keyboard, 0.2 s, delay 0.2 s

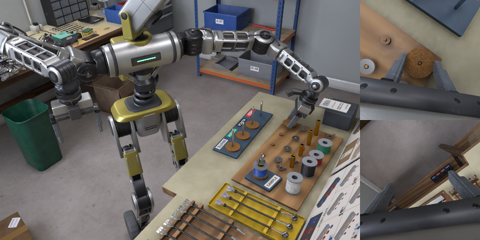R -347 577 805, 0 100 0, 92 0 40, 110. L 424 833 1161, -39 91 12, 29 0 96, 54. Base. Camera 868, -4 56 83, 100 7 0

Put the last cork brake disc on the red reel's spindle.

L> a13 r21 w11 x10
